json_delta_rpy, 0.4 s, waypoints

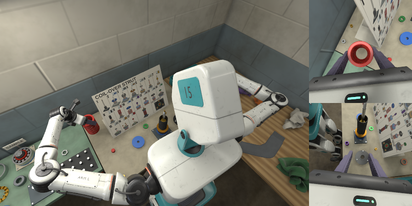R 358 -315 1031, 7 57 -82, 99 -12 0, 56. L 584 338 986, 26 -33 -91, -78 -63 0, 83. Base. Camera -60 246 1856, 52 -31 -80, -50 -87 2

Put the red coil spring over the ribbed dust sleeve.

{"right": {"position": {"x": -0.6, "y": -0.6, "z": 0.0}, "rotation": {"roll": 0.0, "pitch": -0.1, "yaw": 0.0}}, "left": {"position": {"x": -63.6, "y": -28.2, "z": 71.2}, "rotation": {"roll": -0.3, "pitch": 0.0, "yaw": -4.7}, "grip": 0.56}}
